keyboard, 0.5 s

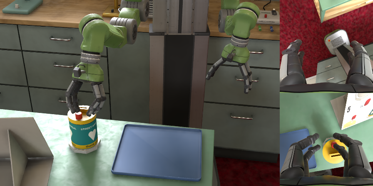R -182 693 1053, -15 91 -39, -95 -2 32, 36, tips 19 -26 146, 18 26 147, -18 28 150, -18 -26 146. L 319 731 1290, -14 99 -3, -85 -10 52, 126, tips 18 74 147, 18 -74 147, -18 -74 147, -18 74 147. Base. Camera 867, -1 52 86, 100 1 0

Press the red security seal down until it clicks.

R> d12 r52 w42 middle 0 -5 -4 L> w1
